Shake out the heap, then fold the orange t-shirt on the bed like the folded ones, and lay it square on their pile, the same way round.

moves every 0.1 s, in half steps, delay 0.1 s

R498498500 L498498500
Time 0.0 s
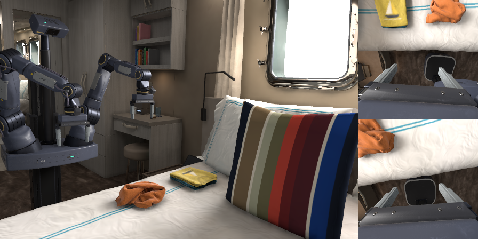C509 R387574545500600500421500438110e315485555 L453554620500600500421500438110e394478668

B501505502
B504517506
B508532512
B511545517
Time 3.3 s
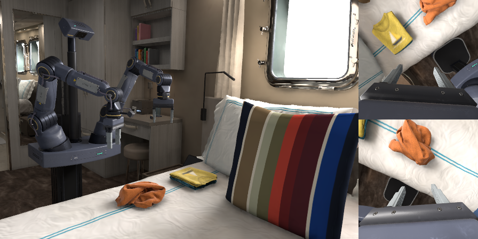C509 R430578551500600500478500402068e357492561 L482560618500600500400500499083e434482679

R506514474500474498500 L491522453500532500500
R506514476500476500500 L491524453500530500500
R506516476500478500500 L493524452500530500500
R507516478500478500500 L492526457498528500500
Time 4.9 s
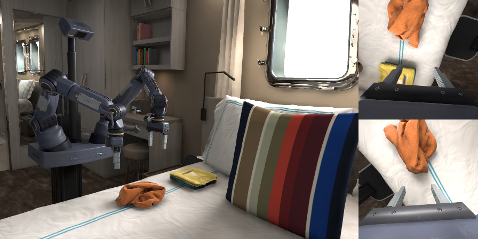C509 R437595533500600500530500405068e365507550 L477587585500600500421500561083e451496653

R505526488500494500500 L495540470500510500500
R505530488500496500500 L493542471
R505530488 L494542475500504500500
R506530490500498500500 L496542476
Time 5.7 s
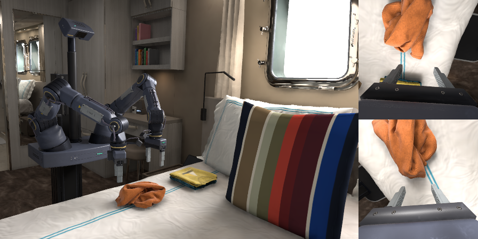C509 R440608529500600500535500406068e370516546 L475606574500600500425500567083e456506640

R505544497 L497554486
R503540497 L495548489
R502536500 L496542493
R502528500 L497532495
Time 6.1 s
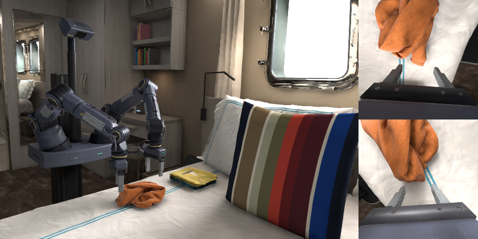C509 R441617528500600500535501406068e374522545 L475616571500600500425500567083e458513634

R502520500 L499526496
R502512500 L499518496
R500508500 L500510498
hold
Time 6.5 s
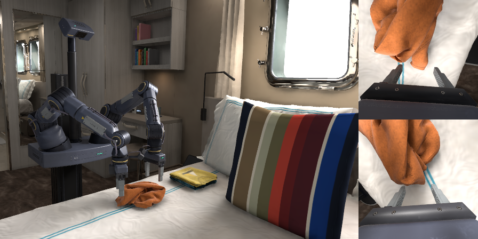C509 R442622528500600500535500406068e375525545 L475622570500600500425500567083e458517631

hold
R499498502
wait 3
L497498503
R497496503
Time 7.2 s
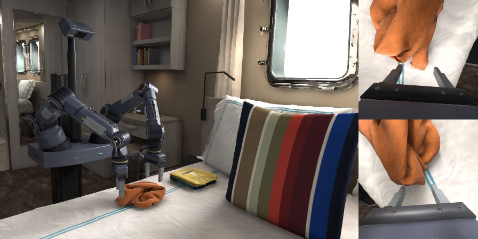C509 R442622528500600500535500406068e376525545 L475622570500600500425500567083e458517631

hold
hold
hold
R499508502 L499506502500500500489
R499518502 L499516502
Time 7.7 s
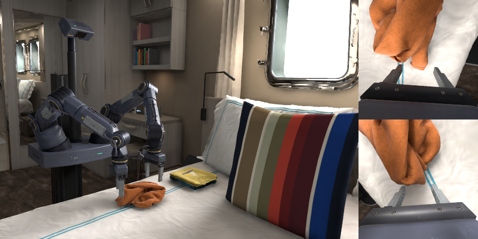C509 R442622528500600500535500406068e375525545 L474622570500600500425500567083e458517631

R499528502 L499528502
R499532502 L500532502
R499534504 L501534504
R499534504 L501534504
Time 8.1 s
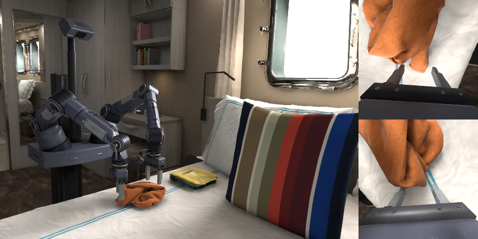C509 R442627528500600500535500406068e377528544 L475627570500600500425500567072e459520630

R499530504 L499530504
R499522502 L499524502
R499510502e501514494 L499512502
hold
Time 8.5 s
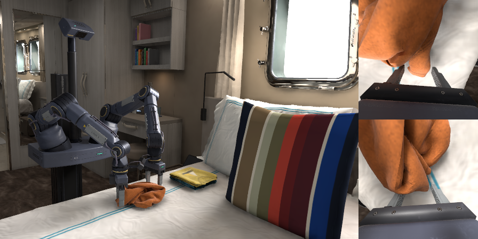C509 R442633529500600500535500406068e378531544 L475633571500600500425500567072e460523628

hold
hold
R500504500 L498504500
R500510500 L498508500
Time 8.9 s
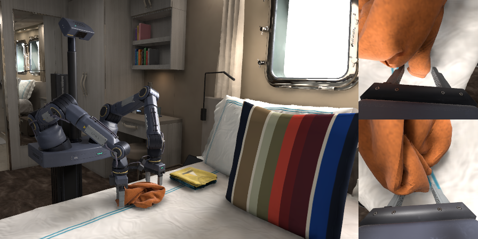C509 R442634529500600500535500406068e378532543 L475634571500600500425500567072e460524628

R498508500 L500506500
hold
L500502500
R498502500
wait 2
R498504500 L499504502
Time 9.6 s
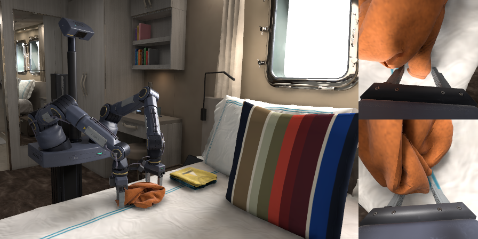C509 R442635529500600501534501406068e378533543 L475635571500600500425500567072e460524628

R498506500 L499506502
R498508500
L499508502
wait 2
R498508500498500500460 L499508502500500500460
R498508500498500500460 L499508502500500500460
R498508500500500500460 L499508502500500500460
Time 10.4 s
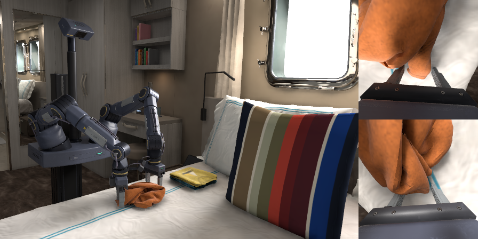C509 R442635529500600500534500406068e378534543 L475635571500600500425500567072e460525628

R498508500500500500460 L499508502500500500460
R496508501498500500490 L498508500500500500490
R497508503498500500490 L498508500498500500490
R497508503498498500490 L497508503500500500490
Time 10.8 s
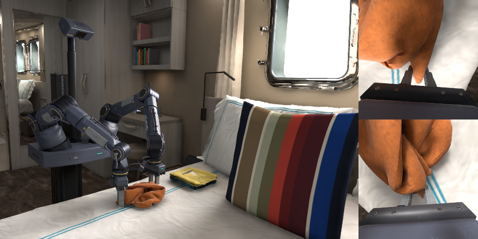C509 R442635529500600501534501406024e378534543 L475635571500600500425500567027e460525627

R498508499498500499490 L497508503500500500490
R496508501498500499490 L491508506500500502460
R498508499498500500493
R497508497500500500494 L499508502500500500500
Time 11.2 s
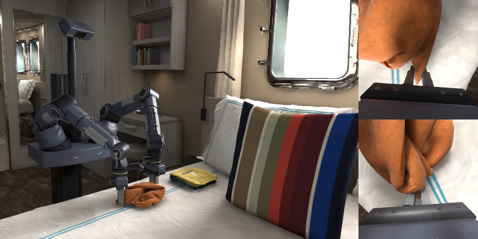C509 R442635529500600500535500406007e378533543 L475635571500600500426500567018e461525628

hold
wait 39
R497506497 L498506500
hold
hold
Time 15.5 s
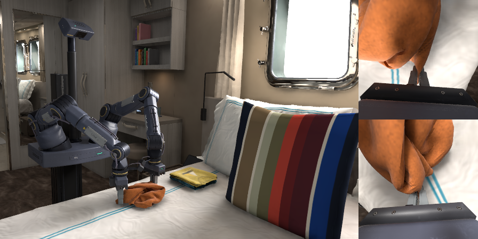C509 R442635529500600501534501406004e378534543 L475635571500600500426500567005e460525628

R498504499
L498504500
hold
hold
hold
R498502499498500500500 L498502500
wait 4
R498498499 L498496500
R496490499 L499490502
R492478500498498500500 L497476503
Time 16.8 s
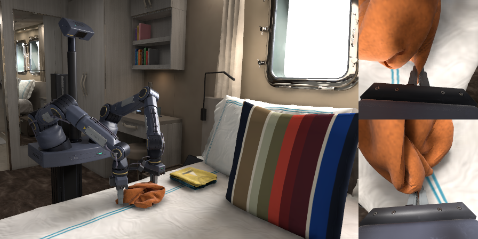C509 R442635529500600501534501406004e378533543 L475635571500600500426500567005e460524628

R490464502500496500500 L497464503
R486450503500494500500 L495450503500502500500
R484440502500494500500 L495440505
R481430505500494500500 L492430508500502500500
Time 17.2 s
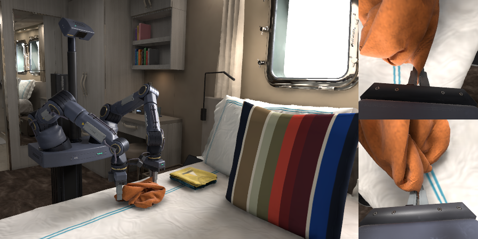C509 R441630529500600500536500407004e376528543 L474630571500600500426500567005e460520630

R479422505500492500500 L492424508e491460531
R477418506500492500500 L490418511500502500500
R475420506500492500500 L490420511
R475420506500492500500 L490418511500502500500
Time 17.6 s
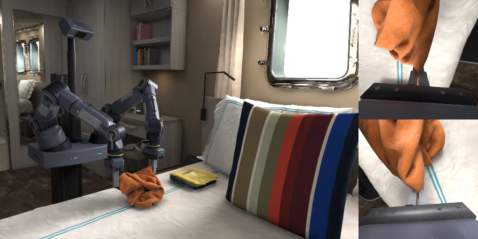C509 R436614530500600500541500409004e369517544 L473614573500600500427500568005e457511636

R475420506500492500500 L488422511
R475422506500492500500 L488422511500502500500
R473422509500492500500 L489422513
R473422509500490500500 L489420515500502500500
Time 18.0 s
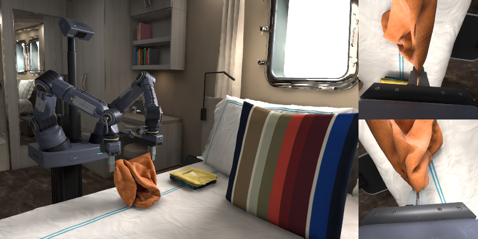C509 R431597531500600500547500411004e361507547 L471598575500600500427500569005e453502643

R473420509500490502500 L489420515
R473422509500492502500 L487422515502502501500
R471422509500492500500 L487422515502502501500
R469422509500490500500 L487422515500502500500
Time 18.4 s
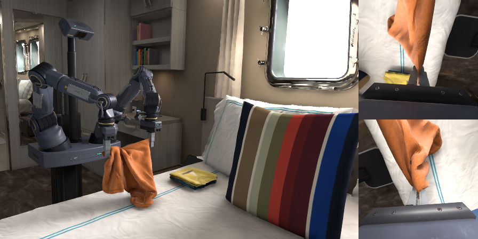C509 R426581533500600500552500415004e353499550 L469581578500600500428500570005e449495649

R469420509500490500500 L486422518
R470424511500490500500 L484424520500502500500
R470424511500490500500 L486424520
R468422512500490502500 L484422520500502500500
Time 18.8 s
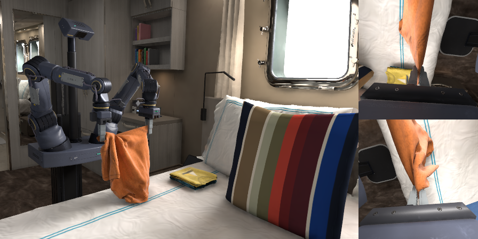C509 R420565535501600500558500418004e345492554 L466566581500600500429500570005e445490655

R468424512500492502500e470484511 L484424520500502500500
R466422512500490500500 L483422523
R465426510500490500500 L483424523
R468430512500490500500 L484430520500502500500
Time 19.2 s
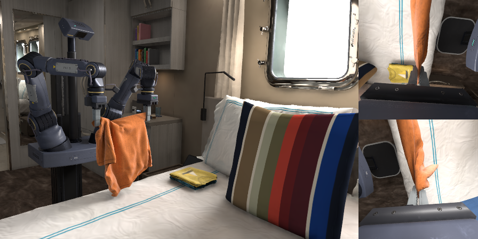C509 R414550537500600500563500423004e338488557 L463550585500600500430500571005e440486660

R472440511500492502500 L486440520
R475450508500494502500 L488450517
R481462507500496502500 L491460513
R487474505498496500500 L494474510
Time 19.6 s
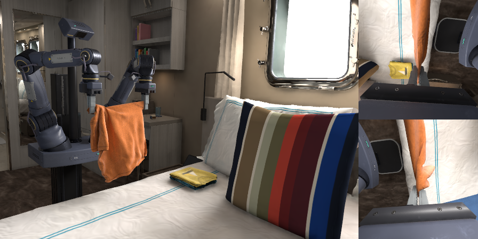C509 R409537539500600501568500427004e333485561 L460537589500600499431500572005e437483664

R491484504 L498484507
L499492506
hold
R498500499 L500500502
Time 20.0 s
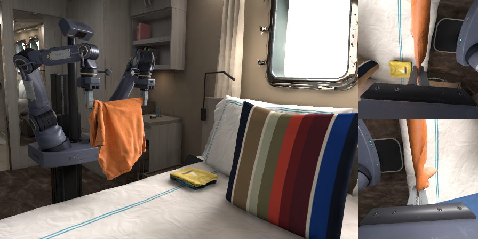C509 R407533540500600500569500428004e332484562 L459533590500600499431500572005e436483665

hold
hold
hold
hold
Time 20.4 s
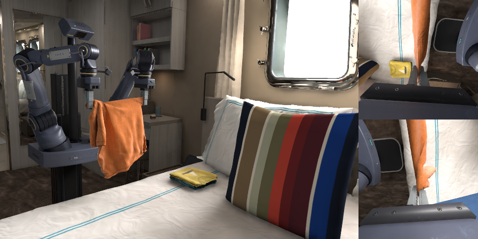C509 R407533540500600500569500428004e332484562 L459533590500600499431500572005e436483665

hold
hold
hold
hold
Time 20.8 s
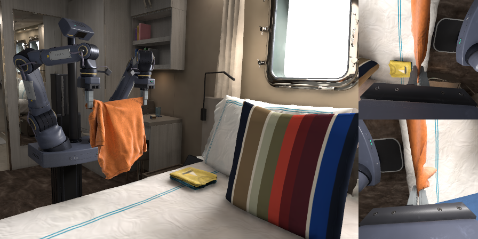C509 R407533540500600500569500428004e332484562 L459533590500600499431500572005e436483665

hold
hold
hold
hold
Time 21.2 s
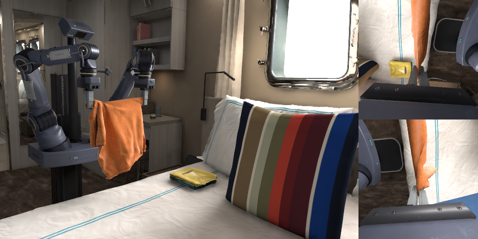C509 R407533540500600500569500428004e332484562 L459533590500600499431500572005e436483665

hold
hold
hold
hold
hold
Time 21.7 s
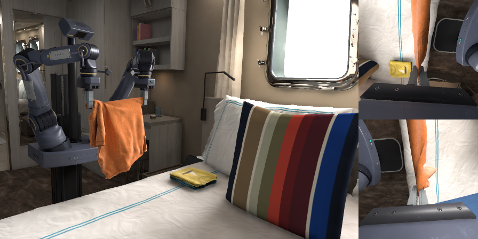C509 R407533540500600500569500428004e332484562 L459533590500600499431500572005e436483665

hold
hold
hold
R500494498 L502494500
R510458489 L509458487
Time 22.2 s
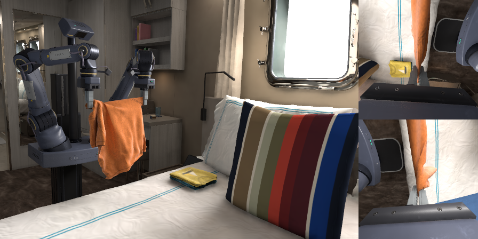C509 R407533540500600500569500428004e332484562 L459533590500600499431500572005e436483665

R523416478 L519418475
R530396470 L525394465
R523412476e577518504 L520412471
R511452487e549510509 L508452484502500500500
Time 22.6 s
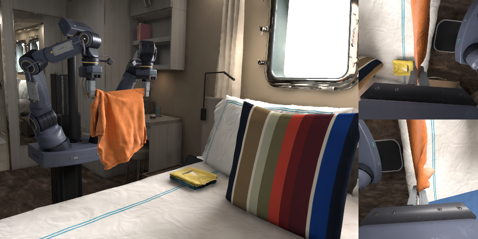C509 R410522537500600500569500428004e341486561 L461522586500600499431500572005e437485656

R499508502 L499508502
R489566513 L489566515
R480606521 L483606523
R477624526 L480624527
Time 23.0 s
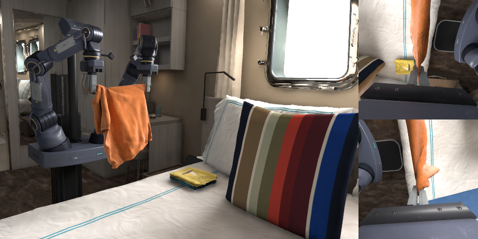C509 R411518535500600500569500428004e342486562 L462518584500600500431500572005e437486654

R479624526 L480624527
R484592518 L484592520
R490548511 L492546510
R498506500 L499504502
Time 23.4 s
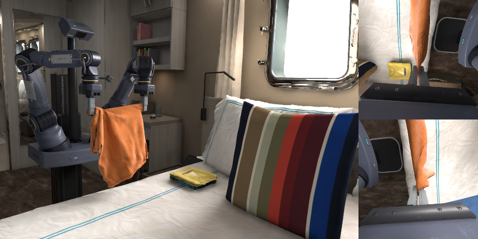C509 R408542540500600500569500428004e333484562 L459542589500600500431500572005e437483664

R503486495 L503486497
R504478493 L505480495
R505476495 L505478495
R503476495 L505476495
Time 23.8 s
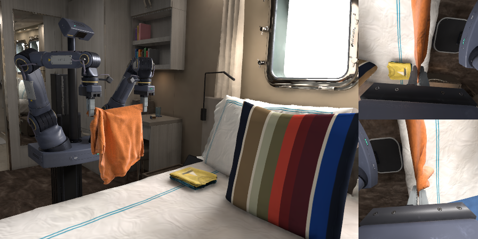C509 R408541540500600500569500428004e333484562 L459541588500600500431500572005e437484664

R503478495500500500500 L505476495
R502478493 L505478495
R504478493 L505478495
R504476493 L505476495
